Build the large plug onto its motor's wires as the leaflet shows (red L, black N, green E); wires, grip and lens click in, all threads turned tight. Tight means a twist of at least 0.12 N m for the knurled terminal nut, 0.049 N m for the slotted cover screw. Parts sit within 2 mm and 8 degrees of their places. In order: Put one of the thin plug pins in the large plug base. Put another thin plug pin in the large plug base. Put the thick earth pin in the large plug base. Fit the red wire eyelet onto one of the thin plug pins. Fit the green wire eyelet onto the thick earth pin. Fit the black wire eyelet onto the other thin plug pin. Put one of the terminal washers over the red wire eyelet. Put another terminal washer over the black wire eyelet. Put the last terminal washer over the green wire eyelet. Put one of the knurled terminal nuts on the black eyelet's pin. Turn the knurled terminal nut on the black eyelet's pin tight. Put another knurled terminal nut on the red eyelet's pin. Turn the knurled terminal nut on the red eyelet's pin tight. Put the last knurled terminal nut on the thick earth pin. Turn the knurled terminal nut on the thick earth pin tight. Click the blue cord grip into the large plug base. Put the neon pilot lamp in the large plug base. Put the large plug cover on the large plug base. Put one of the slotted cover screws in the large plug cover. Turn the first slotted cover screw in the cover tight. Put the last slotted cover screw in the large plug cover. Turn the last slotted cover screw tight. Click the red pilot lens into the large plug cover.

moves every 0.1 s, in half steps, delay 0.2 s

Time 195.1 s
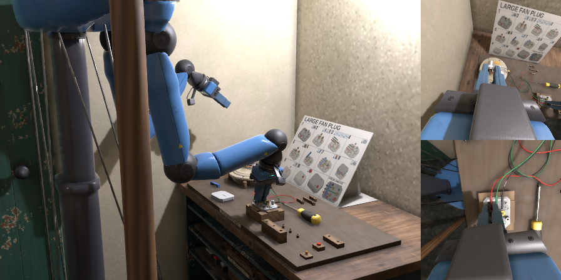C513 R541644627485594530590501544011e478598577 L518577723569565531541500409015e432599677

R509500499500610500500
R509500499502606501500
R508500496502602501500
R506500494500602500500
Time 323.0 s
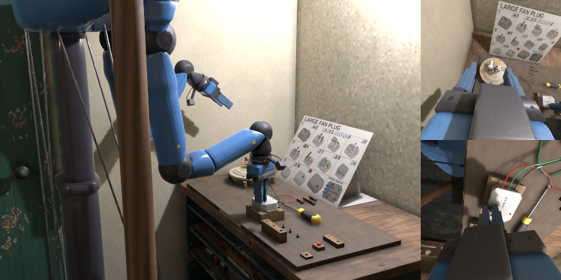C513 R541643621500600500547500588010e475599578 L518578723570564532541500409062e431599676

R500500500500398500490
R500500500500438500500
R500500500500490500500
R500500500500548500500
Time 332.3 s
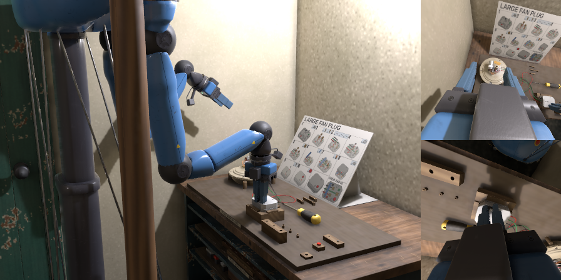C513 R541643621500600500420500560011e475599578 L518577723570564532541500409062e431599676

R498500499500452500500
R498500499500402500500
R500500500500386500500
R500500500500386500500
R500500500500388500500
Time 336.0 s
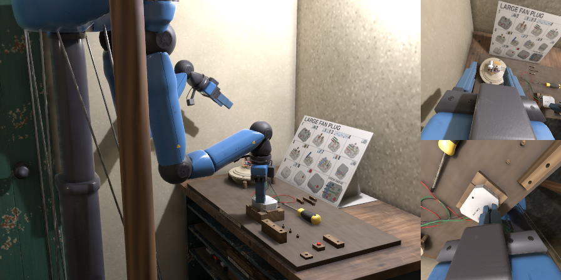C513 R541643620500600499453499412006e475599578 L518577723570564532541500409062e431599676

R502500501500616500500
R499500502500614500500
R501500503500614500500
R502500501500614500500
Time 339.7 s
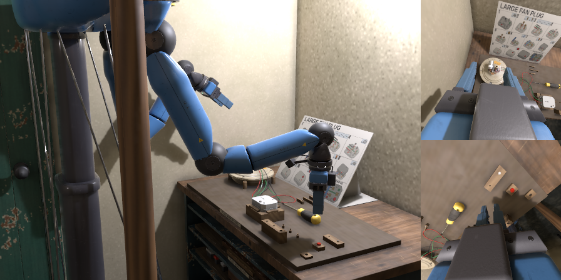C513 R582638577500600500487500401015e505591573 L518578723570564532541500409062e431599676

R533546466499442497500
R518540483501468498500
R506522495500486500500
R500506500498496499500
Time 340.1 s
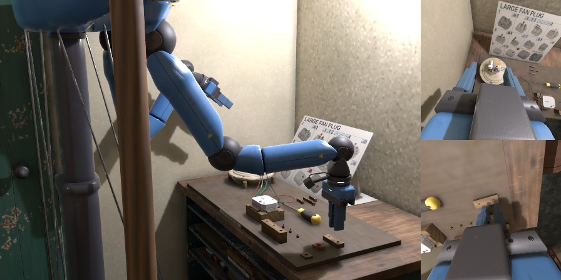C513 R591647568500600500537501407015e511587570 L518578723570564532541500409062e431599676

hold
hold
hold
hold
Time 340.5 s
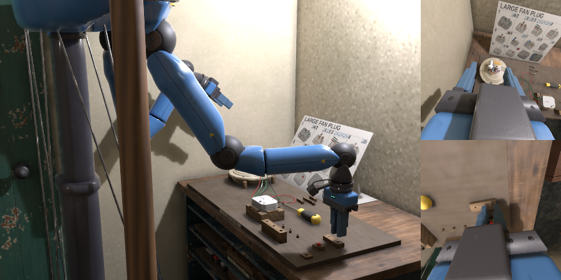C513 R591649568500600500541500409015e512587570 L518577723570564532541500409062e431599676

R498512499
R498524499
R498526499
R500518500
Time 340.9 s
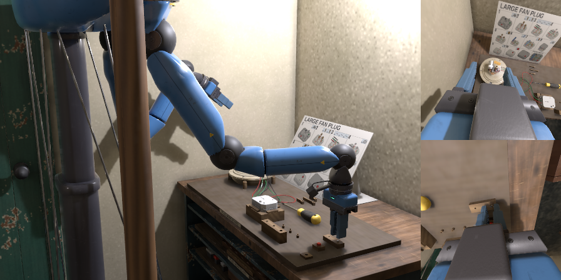C513 R591652568500600500541500409015e512587570 L518577723570564532541500409062e431599676

R500510500
hold
hold
R500498500501500498485
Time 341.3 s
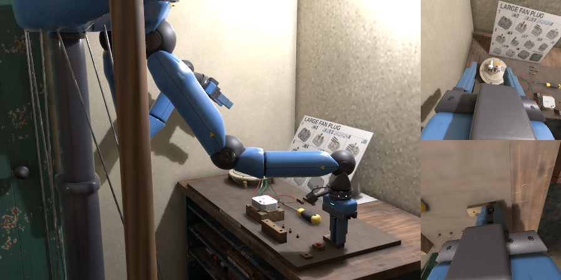C513 R591655568500600500541500409015e512587570 L518577723570564532541500409062e431599676

hold
hold
hold
hold
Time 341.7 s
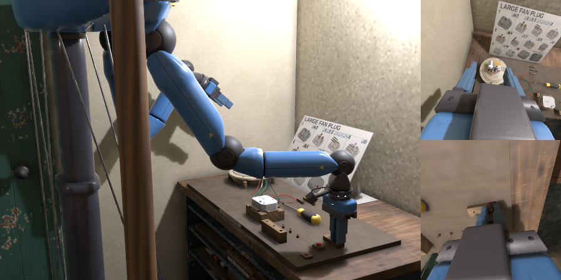C513 R591654568501600500541500409008e511587570 L518577723570564532541500409062e431599676

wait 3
R500484500
R497470501500496500500
R487470515499476502500
R477476533499452502500
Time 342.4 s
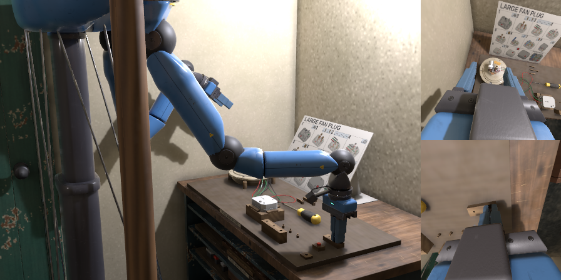C513 R591652568501600500541500409006e511587570 L518578723570564532541500409062e431599676

R468480549500432500500
R460484555500422500500
R459486558500418500500
R459486558500416500500
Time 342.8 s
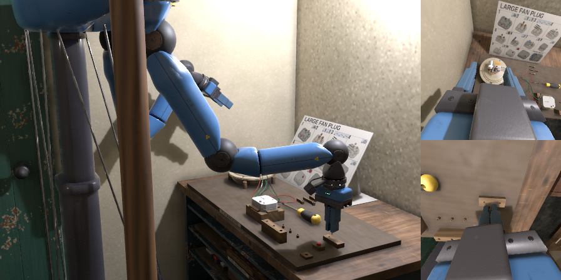C513 R586647576500600500574500433006e504591573 L518578723570564532541500409062e431599676

R459486557500416500500
R459488557499416502500
R461488557499416502500
R461486557502416501500
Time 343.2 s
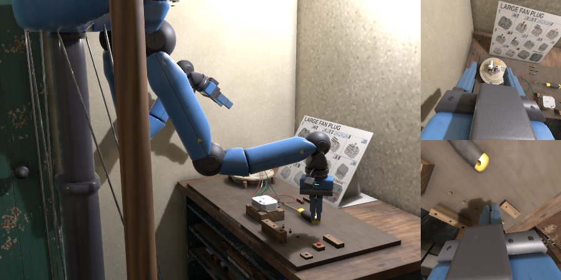C513 R577644588501600500600499490006e497594577 L518577723570564532541500409062e431599676

R459486557502416501500
R459486558500416500500
R459488558499416502500
R459486557499416502500
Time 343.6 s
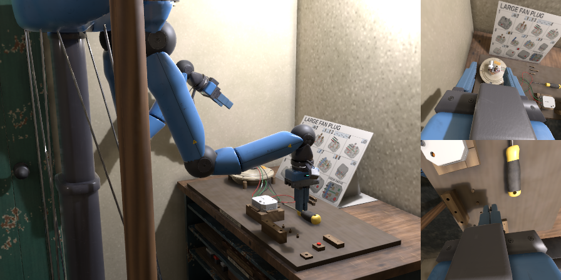C513 R569641600501600500589499546006e493595579 L518578723570564532541500409062e431599676

R461486557500416500500
R459488557502416501500
R459486557502416501500
R463488553500420500500
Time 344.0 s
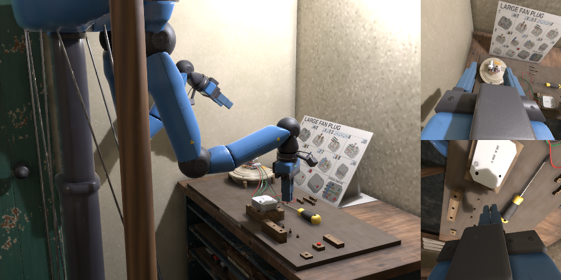C513 R559638614501600500536500593006e487596582 L518578723570564532541500409062e431599676

R471502539500440500500
R482514524500464500500
R492512512502484501500
hold
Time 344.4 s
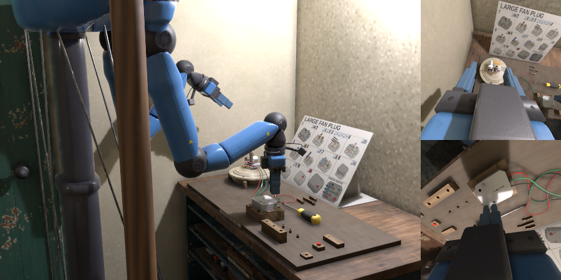C513 R552637624501600500485500599006e485597584 L518578723570564532541500409062e431599676

hold
hold
hold
R500504500
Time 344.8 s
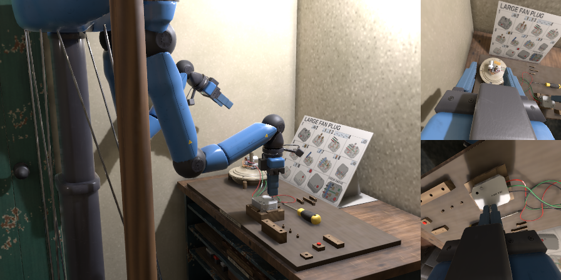C513 R551638625500600501481499598006e485597584 L518577723570564532541500409062e431599676

R501508498
R501508498
R500506500
R500504500
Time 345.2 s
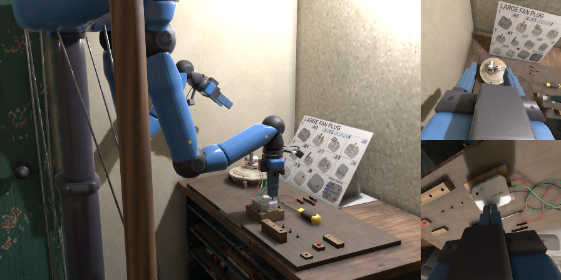C513 R551640625500600501481500598006e485597584 L518578723570564532541500409062e431599676

hold
hold
R500500500498506499500
R500502500498512499500
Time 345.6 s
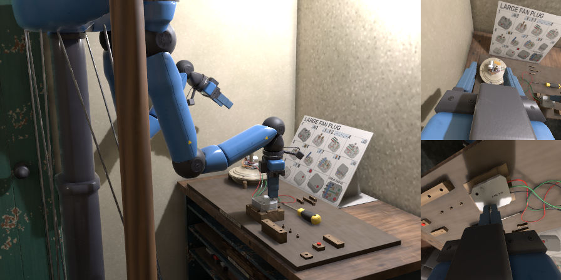C513 R552640625500600501481500598006e485597584 L518577723570564532541500409062e431599676

R499502502500514500500
R499502502502514501500
R500500500500514500500
R498500499500514500500
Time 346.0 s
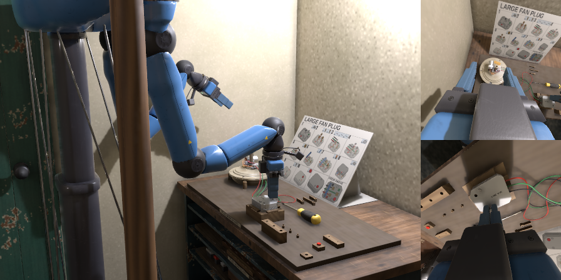C513 R552641625500600500490500600006e485597584 L518577723570564532541500409062e431599676

R498500499500512500500
R501500498500512500500
R501498498500514500500
R500498500500514500500
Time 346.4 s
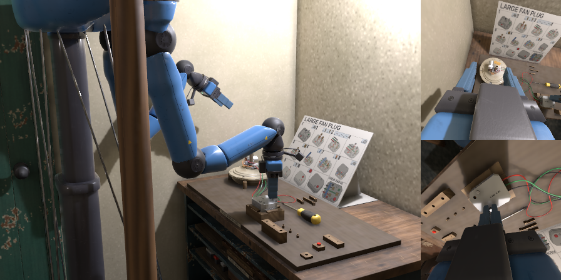C513 R551641625500600500500500600006e484597584 L518578723570564532541500409062e431599676

R500500500500514500500
R502500501500514500500
R502500501500514500500
R500500500500514500500
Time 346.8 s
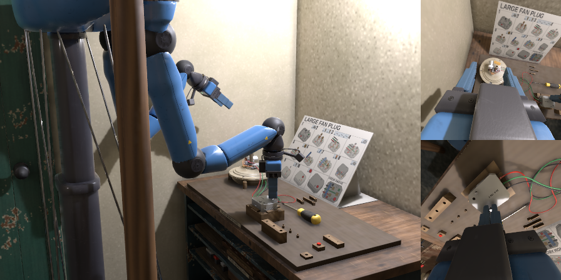C513 R552641625500600500512500599006e485597584 L518577723570564532541500409062e431599676

R499500502500512500500
R499498502500512500500
R500498500500514500500
R500500500500512500500
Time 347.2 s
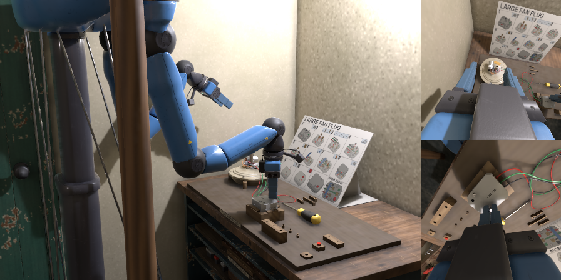C513 R552641625500600500521500598006e485597584 L518577723570564532541500409062e431599676

R500502500500508500500
hold
hold
hold
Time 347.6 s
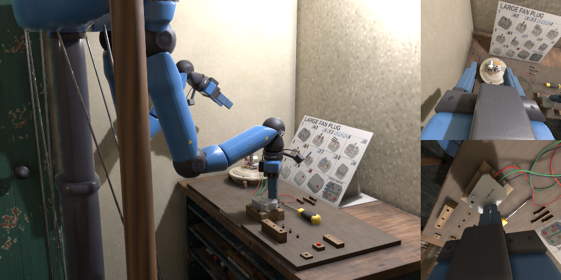C513 R552641625500600500528500596006e485597584 L518577723570564532541500409062e431599676

hold
R500506500500508500500
R500508500500522500500
R500506500500556500500
R500502500503590499500
R500502500503606499500
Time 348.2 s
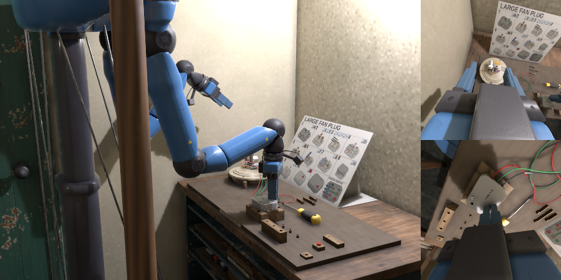C513 R552642625500600499540501591006e485597584 L518577723570564532541500409062e431599676

R500502500500610500500
R500502500499610502500
R500502500500610500500
R500502500500610500500
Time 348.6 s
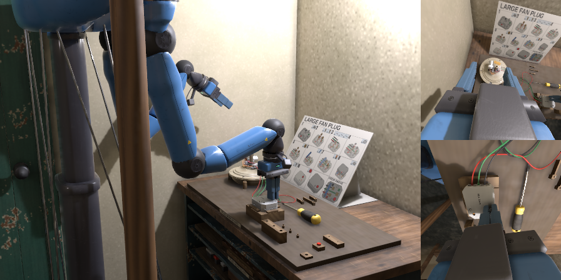C513 R552642625500600500594500535006e485597584 L518577723570564532541500409062e431599676

R502502501500610500500
R502502501502610501500
R502502501502610501500
R502502501500610500500
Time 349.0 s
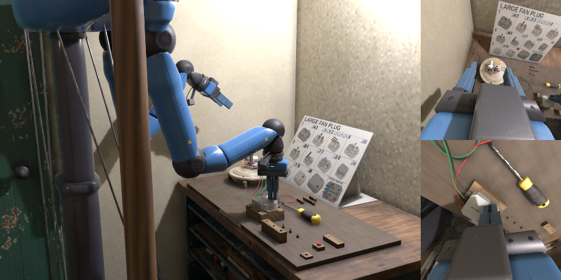C513 R551642625500600500589500454006e485597584 L518577723570564532541500409062e431599676

R502502501500610500500
R502502501500612500500
R502502501500610500500
R502502501501610498500
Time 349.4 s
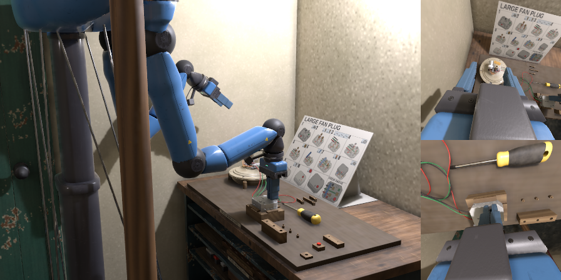C513 R551642625500600500525500403006e485597584 L518577723570564532541500409062e431599676

R502502501501610498500
R502502501500610500500
R502502501500610500500
R500502500501610498500
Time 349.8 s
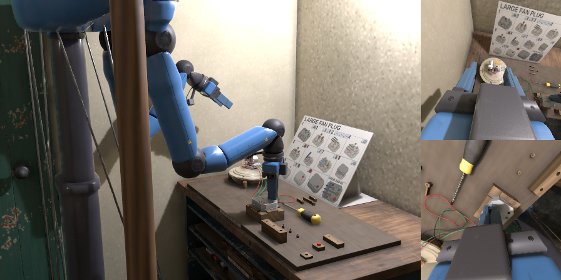C513 R551642625500600500445500417006e485597584 L518577723570564532541500409062e431599676

R500502500501610498500
R500502500502610501500
R500502500502610501500
R500502500500610500500
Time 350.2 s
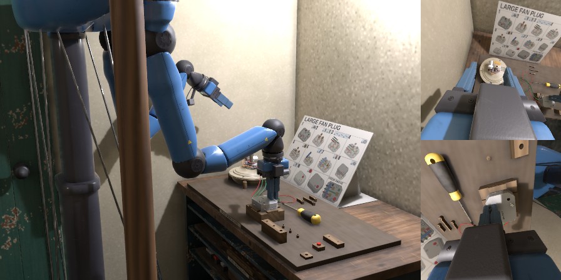C513 R552642625500600500401500486006e485597584 L518577723570564532541500409062e431599676

R500502500500602500500
R500502500500564500500
R500502500500522500500
hold
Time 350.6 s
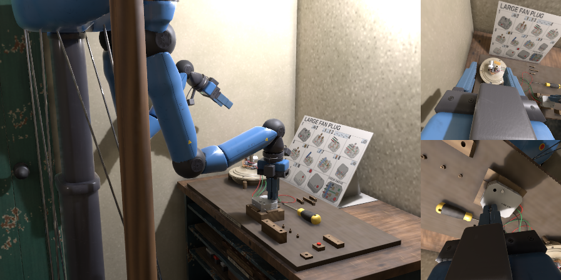C513 R552642625500600500419500558006e485597584 L518577723570564532541500409062e431599676

hold
R500500500500496500510
R500500500500486500504
R500500500500448500500
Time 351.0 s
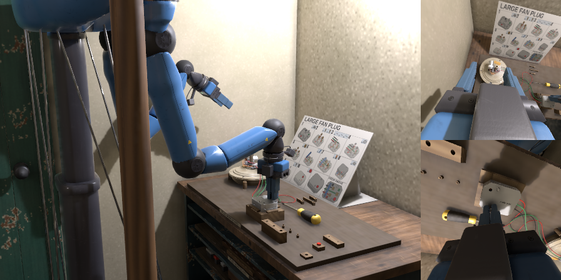C513 R552642625500600500421500561006e485597584 L518577723570564532541500409062e431599676

R500500500500410500500
R500500500500392500500
R500500500500388500500
R500500500500388500500
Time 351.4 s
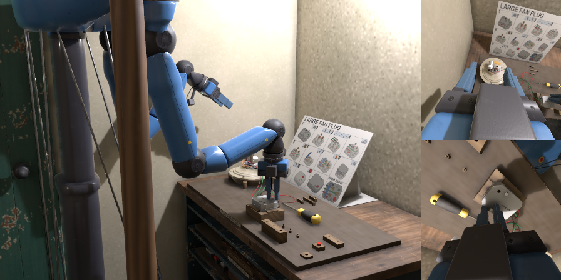C513 R552642625500600500400500507010e485597584 L518577723570564532541500409062e431599676

R500500500500390500500
R500498500500390500500
R500498500500388500500
R500500500500388500500
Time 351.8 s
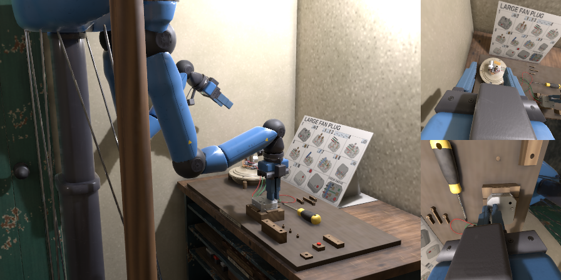C513 R552642625500600500429500430010e485597584 L518577723570564532541500409062e431599676

R500500500500388500500
R500500500500388500500
R500500500500390500500
R500500500500390500500
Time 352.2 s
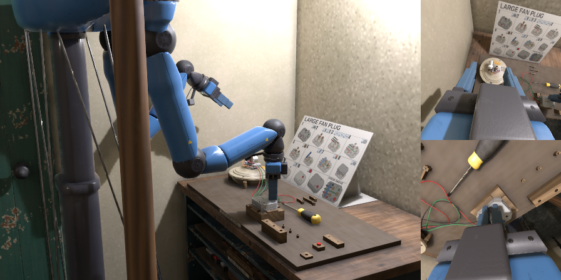C513 R552642625500600500507500400010e485597584 L518577723570564532541500409062e431599676

R500498500500388500500
R500498500500388500500
R500500500500390500500
R498500499498390499500
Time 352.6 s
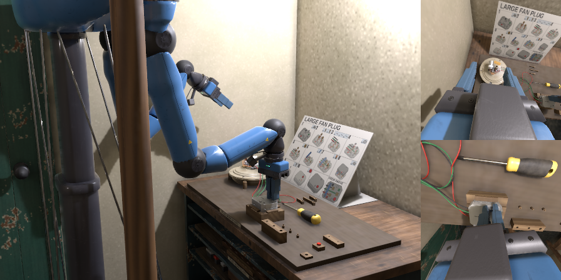C513 R552642625500600500580500439010e485597584 L518577723570564532541500409062e431599676

R498500499501388498500
R500500500500388500500
R501500498500390500500
R500500500500390500500
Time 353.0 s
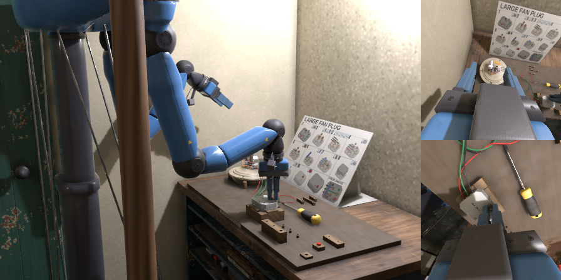C513 R552642625500600500598500520010e485597584 L518577723570564532541500409062e431599676

R500500500500388500500
R500498500500388500500
R500500500500390500500
R500500500500388500500
